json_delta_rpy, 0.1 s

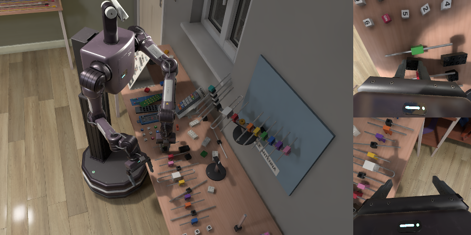R 437 -401 108, 45 -18 -88, -39 -92 0, 110. L 449 -134 38, 0 0 -100, 90 44 0, 30. Base. Camera 797 -1141 1448, -20 66 -73, 92 37 9

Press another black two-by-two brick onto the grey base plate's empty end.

{"left": {"position": {"x": -3.2, "y": 7.5, "z": 18.2}, "grip": 0.18}}
